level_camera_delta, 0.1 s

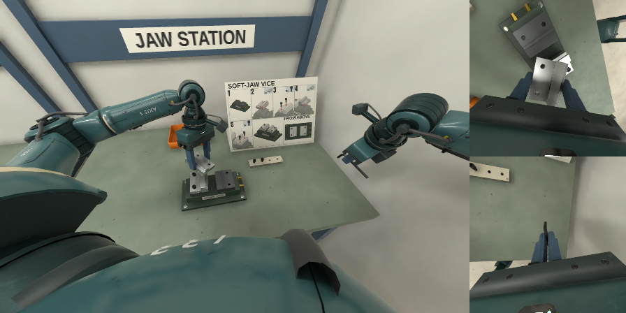R 346 346 325, 10 93 36, 86 -27 44, 5. L -113 380 347, -1 97 -22, -54 -19 -82, 58. Base. Head 20 46. Camera 521, 0 72 69, 100 0 0

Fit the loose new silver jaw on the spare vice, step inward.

R500500500500500500495 L530500495495535487490 B500500500
